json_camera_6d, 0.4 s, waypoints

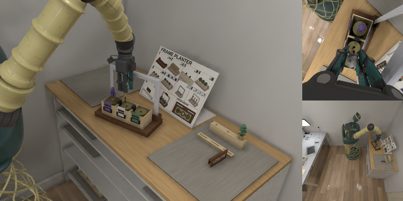R -121 -66 1444, -4 85 52, 52 -43 74, 29. Base. Camera 915, 4 -85 -53
{"arm": {"position": [-0.121, -0.066, 1.444], "rotation": [-0.854, -0.296, 0.428, 0.519, -0.427, 0.741], "gripper": 0.029}, "base": [0.000, 0.000, 0.000]}

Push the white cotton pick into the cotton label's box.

{"arm": {"position": [-0.121, -0.058, 1.456], "rotation": [-0.854, -0.302, 0.424, 0.519, -0.430, 0.739], "gripper": 0.020}, "base": [0.000, 0.000, 0.000]}
